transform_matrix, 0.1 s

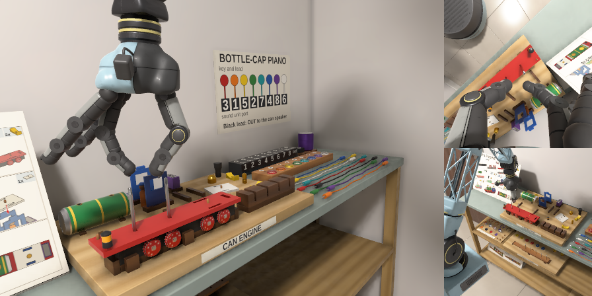R 670 241 179, 6 7 -100, 59 80 9, 20, tips 0 -24 175, 30 124 158, 0 20 177, -30 121 160. Camera 229 402 280, 80 -57 -19, -59 -81 -6
matrix: -0.806 0.589 0.059 0.670 0.592 0.803 0.074 0.241 -0.004 0.095 -0.995 0.179; gripper: 0.020; thumb: 0.000 -0.024 0.175; index: 0.030 0.124 0.158; middle: 0.000 0.020 0.177; ring: -0.030 0.121 0.160

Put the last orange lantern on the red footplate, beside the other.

matrix: -0.889 0.456 0.043 0.695 0.458 0.887 0.064 0.191 -0.009 0.076 -0.997 0.176; gripper: 0.023; thumb: 0.000 -0.024 0.176; index: 0.030 0.125 0.157; middle: 0.000 0.022 0.178; ring: -0.030 0.125 0.157
